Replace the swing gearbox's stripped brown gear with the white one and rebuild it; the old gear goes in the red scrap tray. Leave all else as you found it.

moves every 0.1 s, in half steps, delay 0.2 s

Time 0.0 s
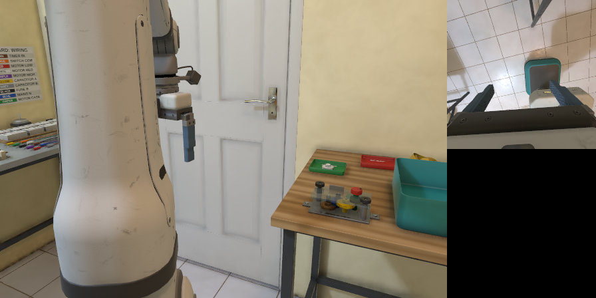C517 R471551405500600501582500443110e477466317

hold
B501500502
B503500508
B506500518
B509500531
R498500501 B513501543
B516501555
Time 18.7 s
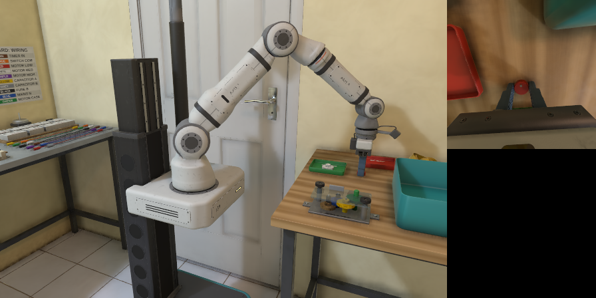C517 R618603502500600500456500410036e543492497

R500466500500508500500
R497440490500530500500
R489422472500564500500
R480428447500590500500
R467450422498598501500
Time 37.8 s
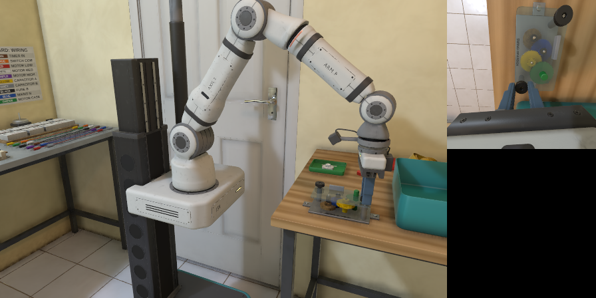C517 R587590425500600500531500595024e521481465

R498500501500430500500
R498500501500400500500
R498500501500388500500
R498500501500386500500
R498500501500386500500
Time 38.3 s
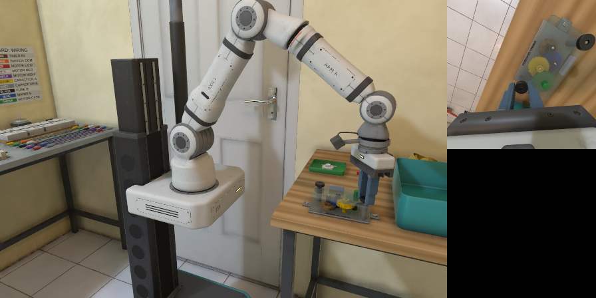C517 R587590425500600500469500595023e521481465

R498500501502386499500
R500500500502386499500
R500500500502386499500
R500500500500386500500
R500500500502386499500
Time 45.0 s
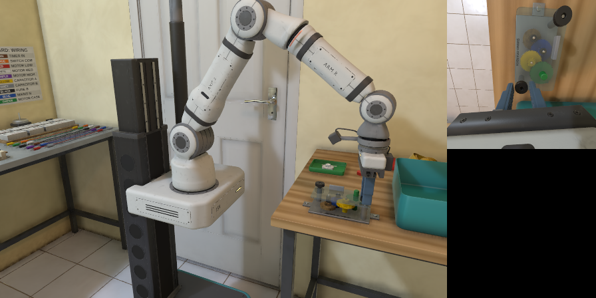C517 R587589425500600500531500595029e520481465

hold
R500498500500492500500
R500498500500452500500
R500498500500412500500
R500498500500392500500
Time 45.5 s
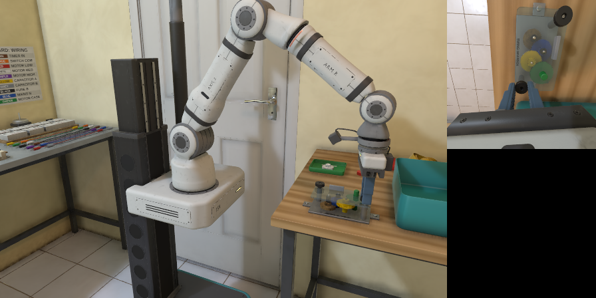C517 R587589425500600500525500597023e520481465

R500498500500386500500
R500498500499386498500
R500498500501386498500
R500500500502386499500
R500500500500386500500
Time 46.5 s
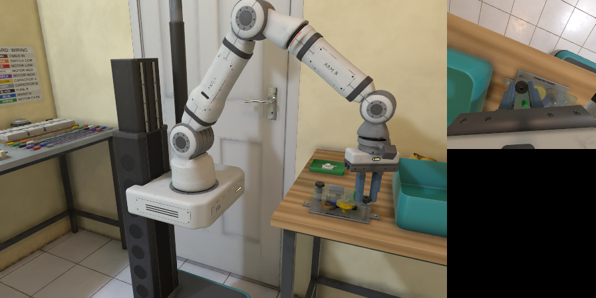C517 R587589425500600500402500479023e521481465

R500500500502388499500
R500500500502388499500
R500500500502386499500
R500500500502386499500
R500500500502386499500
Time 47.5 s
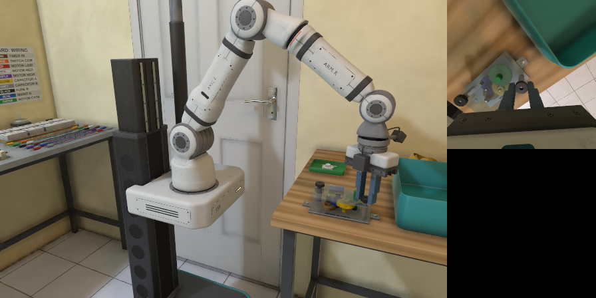C517 R587589425500600499566499425023e520481465

R500500500502386501500
R500500500500386500500
R500500500500386500500
R500500500500386500500
R500500500500394500500
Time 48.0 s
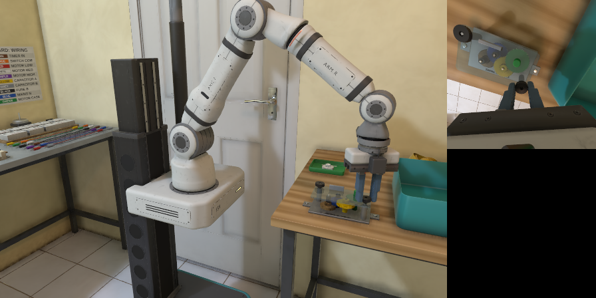C517 R587589425500600500598500520023e520481465

R500500500500432500500
hold
hold
hold
R500500500500500500510
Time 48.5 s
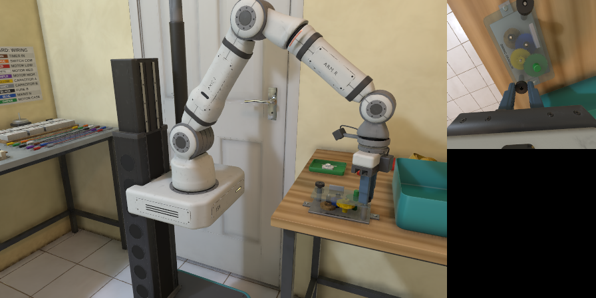C517 R587589425500600500569500573023e520481465

R500500500500500500506
hold
hold
R500500500500524500500
R500500500500568500500
R500500500500602500500
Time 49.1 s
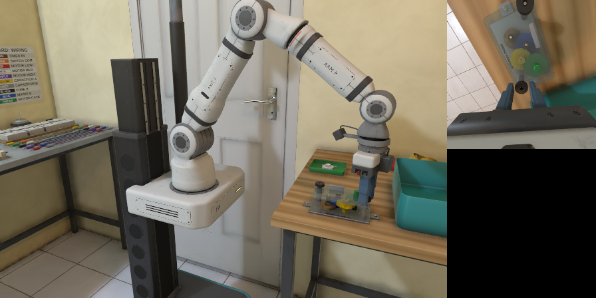C517 R587589425500600500570500571029e520481465

R498500501500612500500
R498500501500614500500
R500498500501614502500
R500498500501614502500
R500500500500612500500
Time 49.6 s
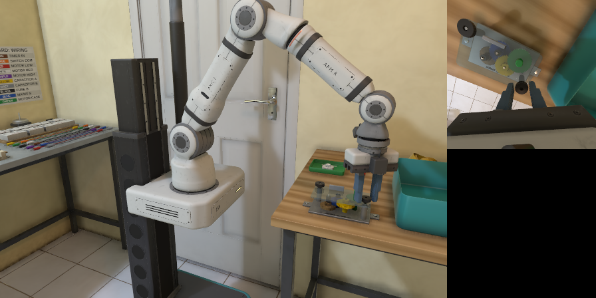C517 R586589425500600500599500486029e520481465

R500500500498612501500
R500500500499614502500
R500500500501614502500
R500500500500614500500
R500498500500588500500
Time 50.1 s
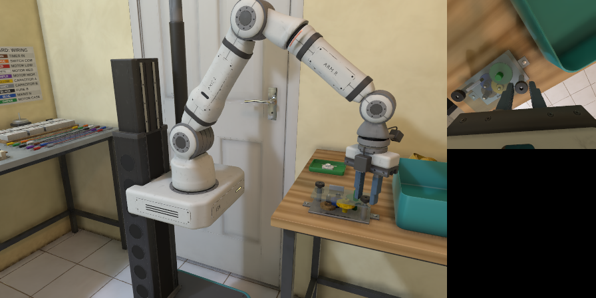C517 R587589425500600500538500408029e521481465

R500498500500544500500
R500500500
hold
hold
R500500500500500500470
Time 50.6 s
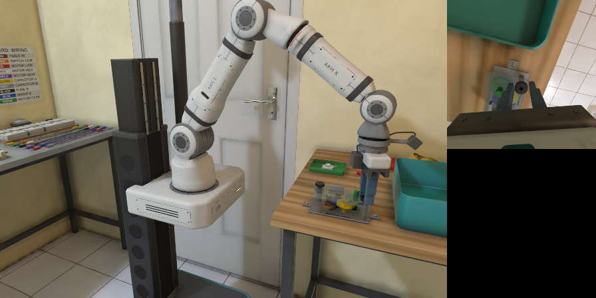C517 R587589425500600500489500401029e521481465

hold
hold
hold
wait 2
R500498500500474500500
R500498500500430500500
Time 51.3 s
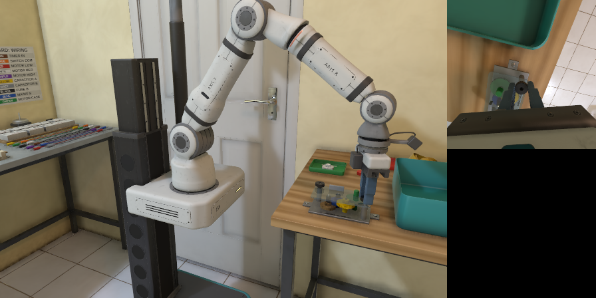C517 R587589425500600500489500401023e521481465

R500498500500400500500
R500498500499388498500
R500496500501386498500
R500496500502386499500
R500496500500388500500
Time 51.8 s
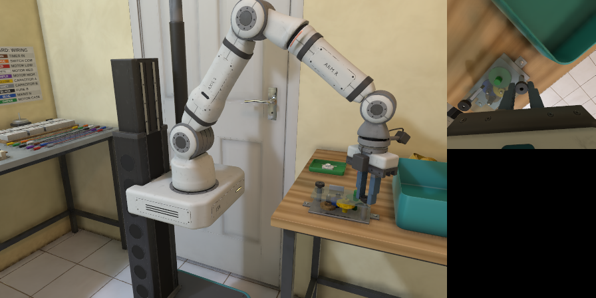C517 R587589425500600500559500419023e520481465

R500496500500388500500
R500494500502386499500
R500494500502386499500
R500494500500386500500
R500494500499386498500
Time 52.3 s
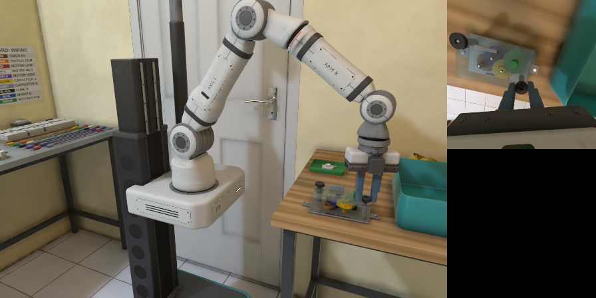C517 R587589425500600500600500510024e520481465

R500498500502412499500
R500500500502456499500
R500500500500488500500
hold
hold
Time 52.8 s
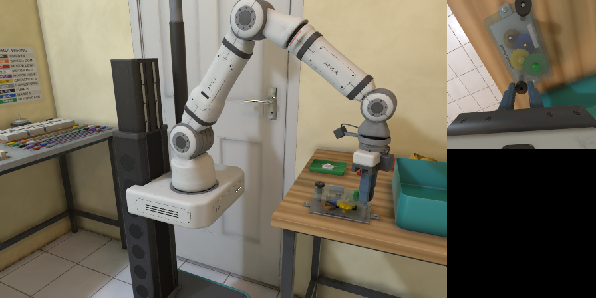C517 R587588425500600500569500573023e520481465

R502484506500540500500
R504468515500578500500
R514472546500594500500
R524488574500594500500
R531498595501594502500
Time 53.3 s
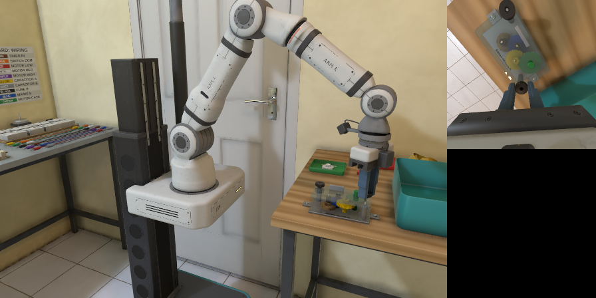C517 R587584428500600500590500543023e519479468

R531498604500596500500
R532500605500596500500
R532500607500596500500
R533500605500596500500
R532500605500596500500
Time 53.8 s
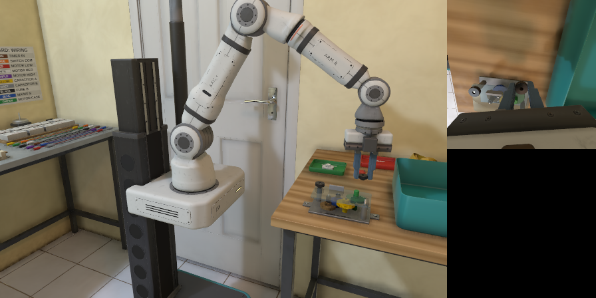C517 R596584453500600499591500459023e521478479

R532502605502596499500
R532510605502596499500
R529532596500596500500
R526552582500596500500
R516568554500596500500
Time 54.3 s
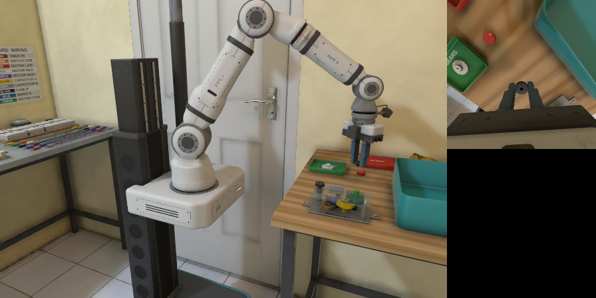C517 R604585481500600499527499404023e527480489

R509570527502592499500
R503554510502564499500
R499534502500532500500
R498516501
hold
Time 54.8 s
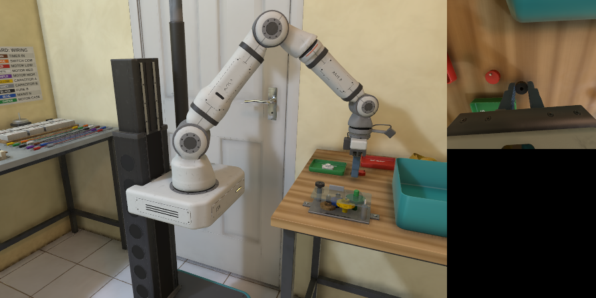C517 R608601491500600500457500410023e536486492

R502502499500500500500
hold
R500502500500500500510
R500502500500500500507
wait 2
R499494498500506500500
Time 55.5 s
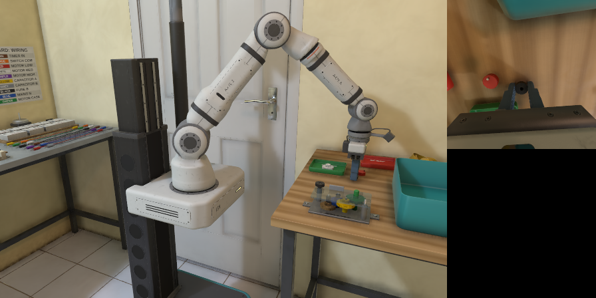C517 R608602491500600500454500411031e536487492

R499478498500538500500
R498458499500574500500
R489438488500592500500
R475430475500596500500
R458440457500596500500
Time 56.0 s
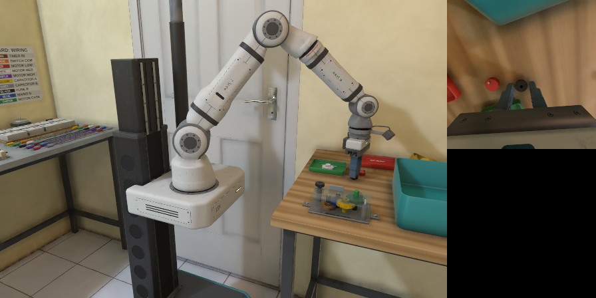C517 R607597491500600500426500433030e532483492

R444460444498596501500
R436480436498596501500
R431492435500596500500
R431496433501596502500
R431498433499596502500
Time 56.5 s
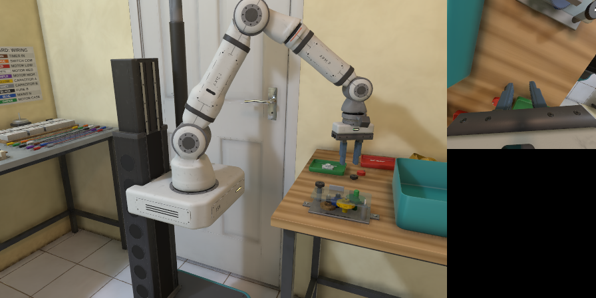C517 R594585478500600500401500515030e517475486

R433500433499596502500
R431500435498594501500
R433498435498594501500
R436500438498596501500
R450506451501596502500
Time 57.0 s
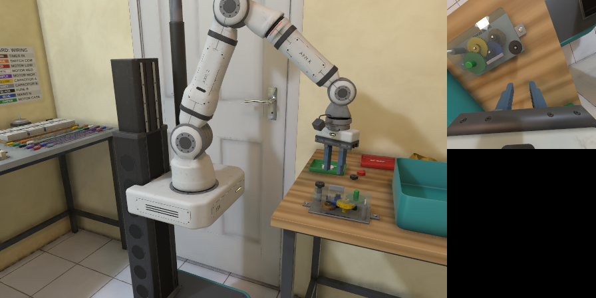C517 R575585461500600500448500586030e505471482

R464514466501590502500
R483522482498560501500
R495526495498528501500
R500518500
R500508500
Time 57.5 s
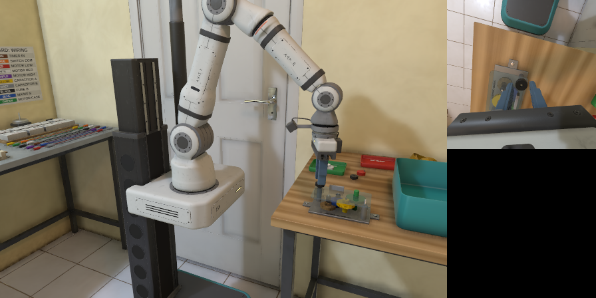C517 R566589451500600500517500598030e503470479

R498500501500500500500
hold
R500500500500500500469
hold
hold
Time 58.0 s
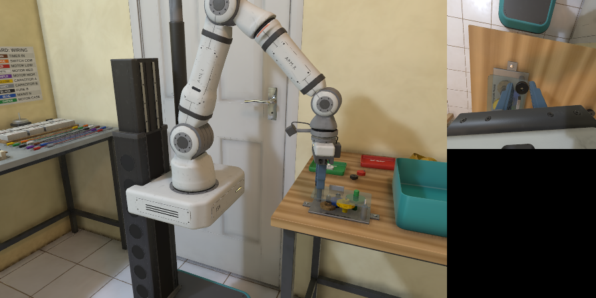C517 R566590451500600500519500598030e503470479

hold
hold
hold
R499500498500492500500
R499500498500454500500
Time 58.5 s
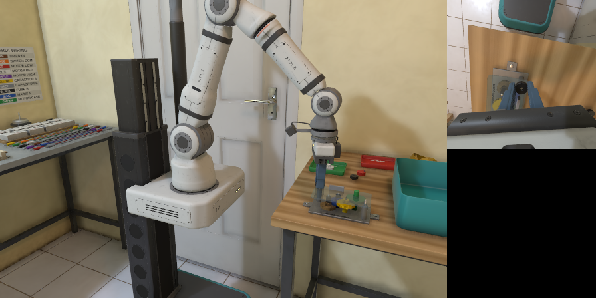C517 R566590451500600500519500598023e503470479

R501498498500412500500
R502498499500390500500
R502498499500384500500
R502498499502384499500
R502498499502386499500
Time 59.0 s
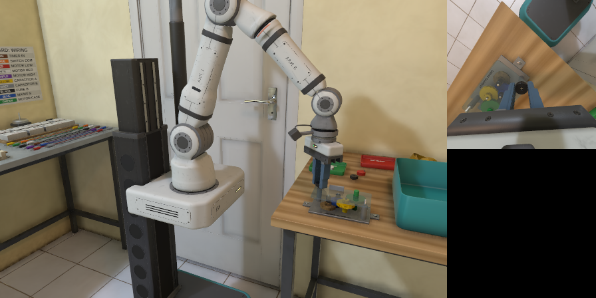C517 R566590451500600500448500585023e503471479

R500498500502386499500
R500498500502386499500
R501498502502386499500
R501498502502386499500
R500498500502386499500
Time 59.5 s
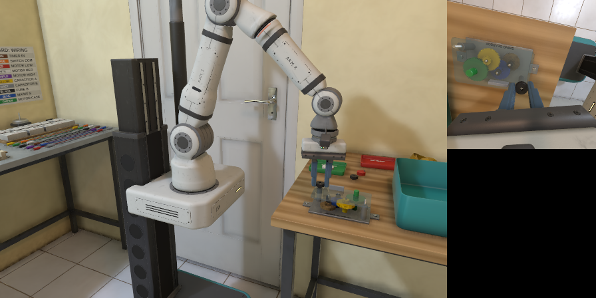C517 R566590451500600499400500498023e503470479

R498498501502388499500
R498498501502388499500
R498498501502386499500
R498498501502386499500
R498498501502386499500
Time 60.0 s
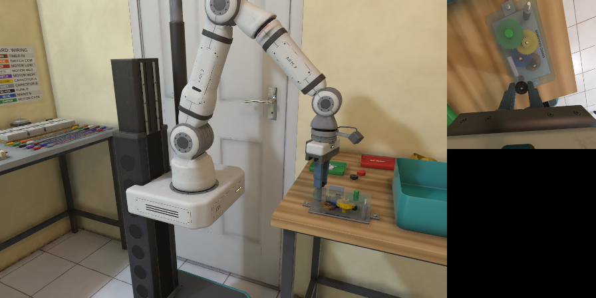C517 R566590451500600499451499413023e503470479

R498498501502386501500
R498498499502386501500
R498498499502386501500
R498498499502386499500
R498498499502386499500
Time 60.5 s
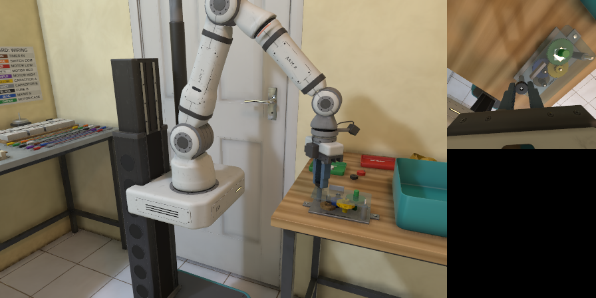C517 R566590451500600499551499414023e503470479

R498498499502386499500
R499498498500386500500
R499498498500386500500
R499498498500386500500
R499498498500386500500
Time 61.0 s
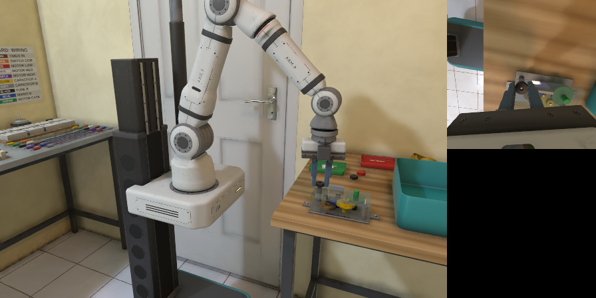C517 R566590451500600500600500500023e503470479

R499498498500386500500
R501498498502394499500
R501498498502432499500
hold
hold
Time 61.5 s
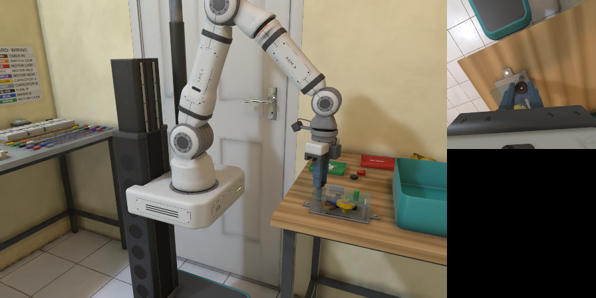C517 R566590451500600500561500579023e503470479

hold
R501498498500500500510
R501498498500500500505
hold
hold
hold
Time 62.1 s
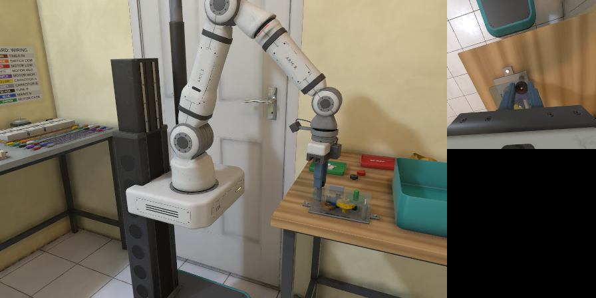C517 R566590451500600500559500581028e503470479

hold
R500500500500526500500
R500500500500570500500
R499500502498602501500
R499500502498612501500
R500500500500614500500
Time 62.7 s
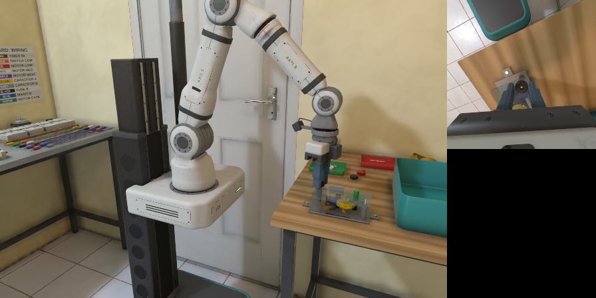C517 R566590451500600500582500557028e503470479

R500500500500614500500
R500500500500614500500
R500498500499614502500
R500498500501614502500
R500500500500612500500
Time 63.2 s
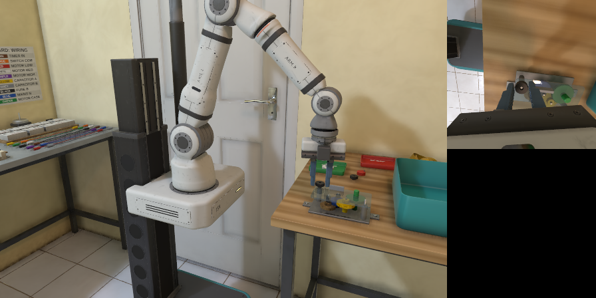C517 R566590451500600500591500458028e503470479

R498500501498614501500
R498500501498614501500
R500500500500614500500
R500500500500614500500
R500500500501614502500
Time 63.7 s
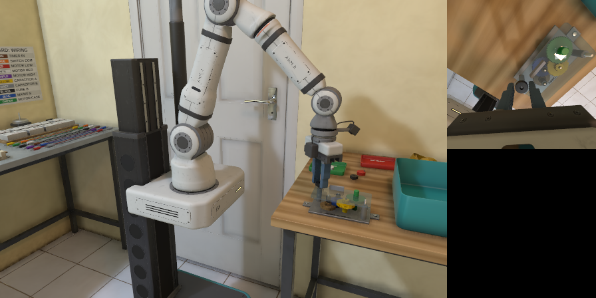C517 R566590451500600500509500400028e503470479

R500500500501612502500
R500498500500614500500
R500498500498614501500
R500500500498614501500
R500500500500614500500
